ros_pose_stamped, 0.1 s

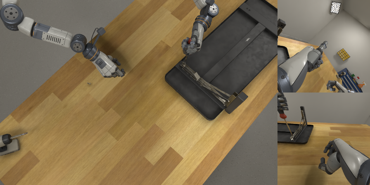R 449 224 101, -19 52 -83, 90 44 7, 9, tips 18 30 106, 18 64 108, 6 43 74, -10 40 66, -22 39 59. L 449 449 266, 33 -94 -2, -94 -33 -3, 0, tips 66 -95 80, 22 -36 65, 5 -33 66, -12 -32 66, -28 -38 70. Camera 956 315 1205, -33 -2 -94, 4 100 -3
right_pose: {position: {x: 0.4492, y: 0.2240, z: 0.1010}, orientation: {x: -0.499, y: -0.816, z: -0.181, w: 0.228}}
right_gripper: {position: 0.0091}
right_thumb: {thumb_x: 0.0178, thumb_y: 0.0295, thumb_z: 0.1065}
right_index: {index_x: 0.0179, index_y: 0.0640, index_z: 0.1079}
right_middle: {middle_x: 0.0062, middle_y: 0.0433, middle_z: 0.0739}
right_ring: {ring_x: -0.0097, ring_y: 0.0398, ring_z: 0.0656}
right_little: {little_x: -0.0215, little_y: 0.0395, little_z: 0.0591}
left_pose: {position: {x: 0.4488, y: 0.4495, z: 0.2658}, orientation: {x: 0.578, y: -0.422, z: 0.574, w: 0.397}}
left_gripper: {position: 0.0000}
left_thumb: {thumb_x: 0.0660, thumb_y: -0.0951, thumb_z: 0.0798}
left_index: {index_x: 0.0218, index_y: -0.0359, index_z: 0.0650}
left_middle: {middle_x: 0.0046, middle_y: -0.0330, middle_z: 0.0663}
left_ring: {ring_x: -0.0117, ring_y: -0.0320, ring_z: 0.0664}
left_little: {little_x: -0.0276, little_y: -0.0377, little_z: 0.0698}

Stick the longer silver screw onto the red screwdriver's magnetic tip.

right_pose: {position: {x: 0.4492, y: 0.2239, z: 0.1010}, orientation: {x: -0.499, y: -0.816, z: -0.181, w: 0.228}}
right_gripper: {position: 0.0096}
right_thumb: {thumb_x: 0.0178, thumb_y: 0.0295, thumb_z: 0.1069}
right_index: {index_x: 0.0181, index_y: 0.0642, index_z: 0.1079}
right_middle: {middle_x: 0.0062, middle_y: 0.0432, middle_z: 0.0733}
right_ring: {ring_x: -0.0098, ring_y: 0.0398, ring_z: 0.0656}
right_little: {little_x: -0.0211, little_y: 0.0395, little_z: 0.0590}
left_pose: {position: {x: 0.4505, y: 0.4505, z: 0.2648}, orientation: {x: 0.585, y: -0.412, z: 0.581, w: 0.387}}
left_thumb: {thumb_x: 0.0641, thumb_y: -0.0960, thumb_z: 0.0801}
left_index: {index_x: 0.0219, index_y: -0.0391, index_z: 0.0594}
left_middle: {middle_x: 0.0050, middle_y: -0.0370, middle_z: 0.0594}
left_ring: {ring_x: -0.0109, ring_y: -0.0335, ring_z: 0.0620}
left_little: {little_x: -0.0277, little_y: -0.0383, little_z: 0.0686}
